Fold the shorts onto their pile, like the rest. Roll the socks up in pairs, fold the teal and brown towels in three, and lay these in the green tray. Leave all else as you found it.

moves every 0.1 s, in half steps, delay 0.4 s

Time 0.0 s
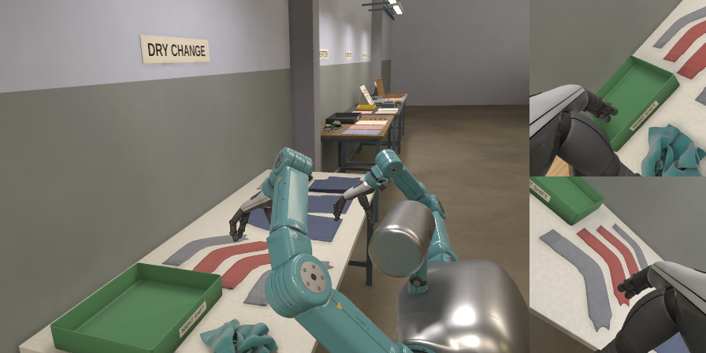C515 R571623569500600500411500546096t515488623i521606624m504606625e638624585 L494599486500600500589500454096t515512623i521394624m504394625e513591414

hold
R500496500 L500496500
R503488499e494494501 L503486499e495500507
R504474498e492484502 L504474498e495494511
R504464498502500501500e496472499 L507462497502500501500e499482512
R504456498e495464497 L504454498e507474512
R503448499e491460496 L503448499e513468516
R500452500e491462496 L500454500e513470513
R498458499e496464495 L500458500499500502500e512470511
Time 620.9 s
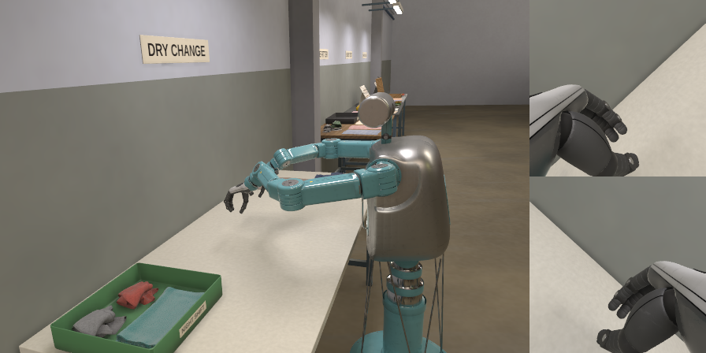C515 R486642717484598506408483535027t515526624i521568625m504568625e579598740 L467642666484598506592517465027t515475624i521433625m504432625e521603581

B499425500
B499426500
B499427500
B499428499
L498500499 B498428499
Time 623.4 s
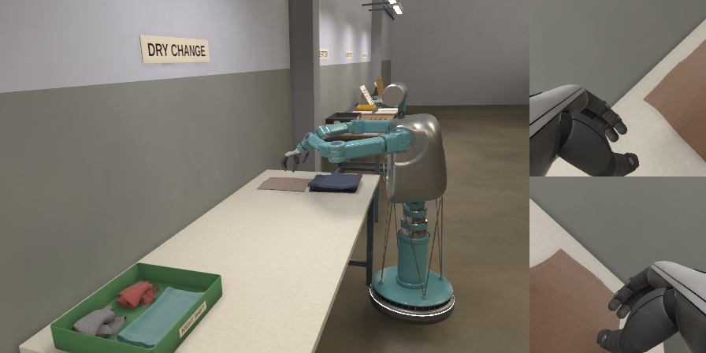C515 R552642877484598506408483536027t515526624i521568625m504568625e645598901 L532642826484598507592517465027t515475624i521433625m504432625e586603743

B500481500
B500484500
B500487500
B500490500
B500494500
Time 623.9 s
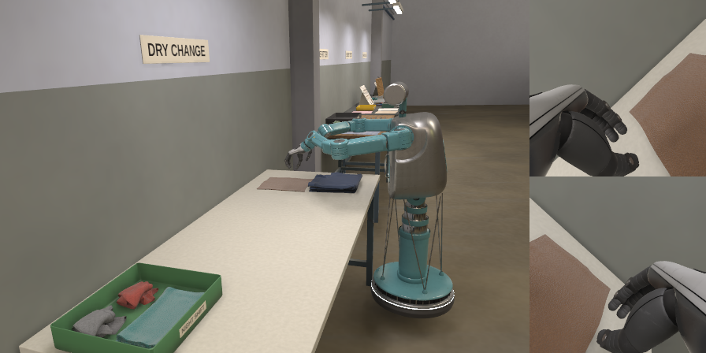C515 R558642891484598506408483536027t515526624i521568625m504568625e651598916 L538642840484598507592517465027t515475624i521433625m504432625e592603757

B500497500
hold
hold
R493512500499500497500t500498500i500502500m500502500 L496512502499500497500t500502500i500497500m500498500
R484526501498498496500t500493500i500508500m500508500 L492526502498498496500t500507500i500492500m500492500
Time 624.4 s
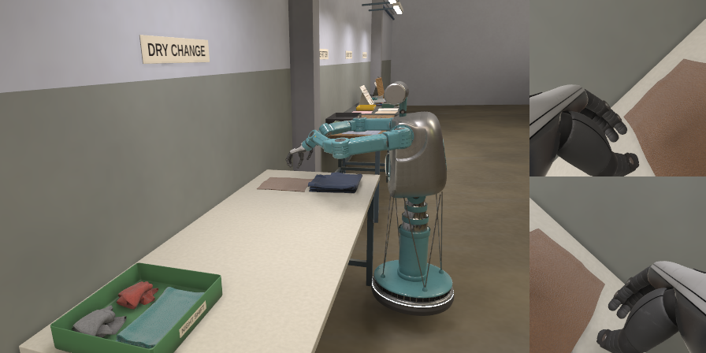C515 R560642896484598506408483536027t515526624i521568625m504568625e654598922 L540642845484598506592517465027t515475624i521433625m504432625e594603763

R479536502498498496500t500493500 L488536504498498496500t500507500
R478540504499498494500 L488540504499498494500
R479546502497496493500 L489546505497498493500
R479548502497496493500 L488550504497496493500
R481550504499498494500 L487550505497496493500
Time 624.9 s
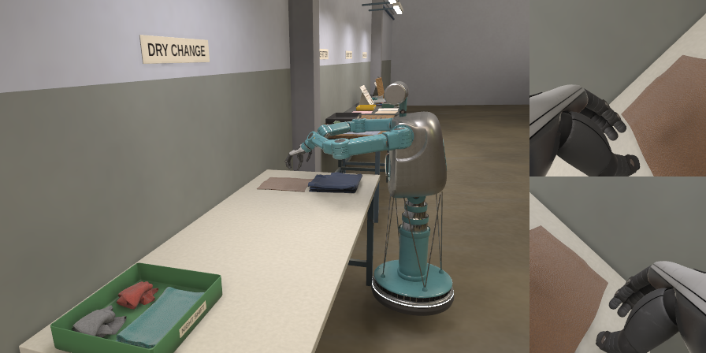C515 R558645896485599505408485535032t515523624i521571625m504571625e653599920 L539645845486599506592515465032t515477624i521429625m504430625e595604765

R482552502499498494500 L488552504497496493500
R484554501497496493500 L491552503497498493500
R488552504497496493500 L491552503499498494500
R491550503 L491548503498498496500
R493544503499500497500 L493546503
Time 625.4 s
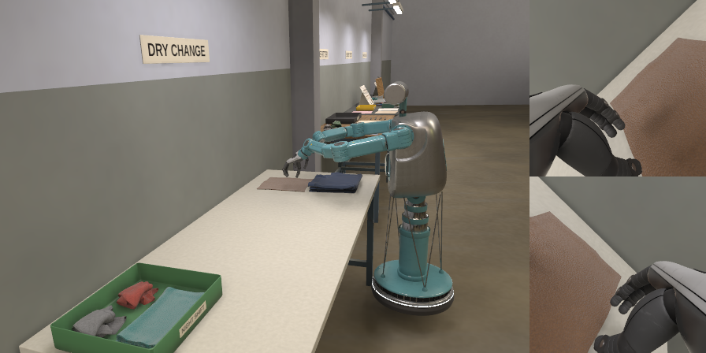C515 R552659897492600503406491533042t515518624i521576625m504576625e649604913 L536659846492600503594508467042t515482624i521425625m504424625e596609771

R494540501499500497500 L496540502499500497500e506510516
R494534501 L497534501
R499520502 L497518501
R499506502500500500500
L500500500
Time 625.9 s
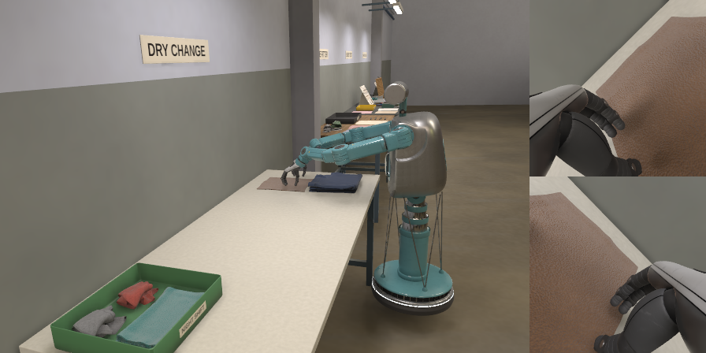C515 R550672897497600501405497531042t515518624i521576625m504576625e646611904 L534672847497600501595504469042t515482624i521425625m504424625e598614777

hold
hold
hold
hold
R500504500 L500502500
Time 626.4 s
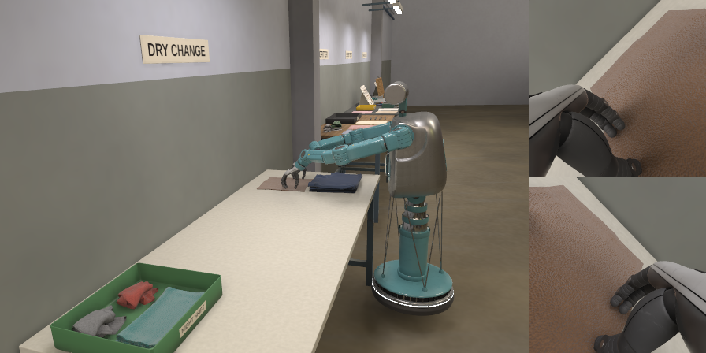C515 R549675898497600501405497531042t515518624i521576625m504576625e645613900 L533675847497600501595503469042t515482624i521425625m504424625e599615779

R500506500 L500504500
R500508500 L502504501
R500506500 L500504500
R501508498t500499500
L500504500
R500508500 Lt500501500
L499506502
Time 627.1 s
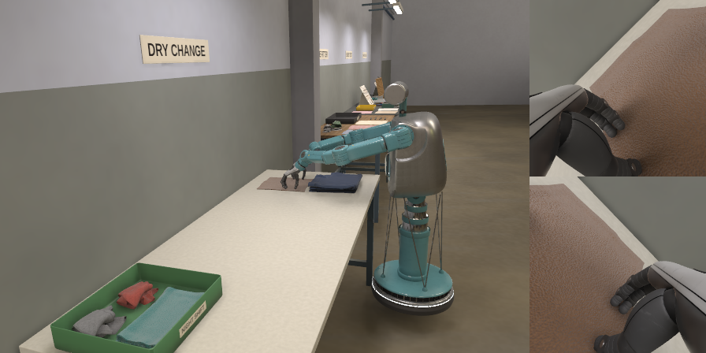C515 R549676898497600501405497531042t515518624i521576625m504576625e645614900 L533676847497600501595503469042t515482624i521425625m504424625e599616779

hold
Rt501499501
hold
hold
Rt501505500i500495500m500495500 Lt501495500i500504500m500505500
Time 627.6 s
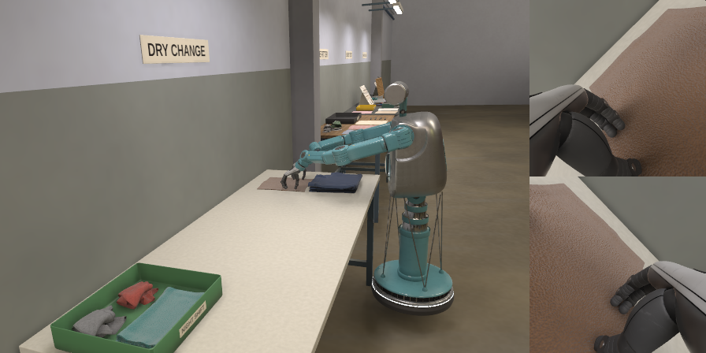C515 R549676898497600501405497531043t515518624i521576625m504576625e645614899 L533676847497600501595503469042t515482624i521425625m504424625e599616780

hold
Rt500505500i500495500m500495500 L498506499m500505500
Rt500505500i500495500m500495500 Lt500496500i500504500m500505500
Rt500505500i500495500m500495500 Lt500496500m500505500
Rt501505500i500494500m500495500 L498508499t500496500i500504500m500505500
Rt501506500i500494500m500495500 Lt500496500i500504500m500505500
Rt501506500i500494500m500495500 Lt500495500m500505500
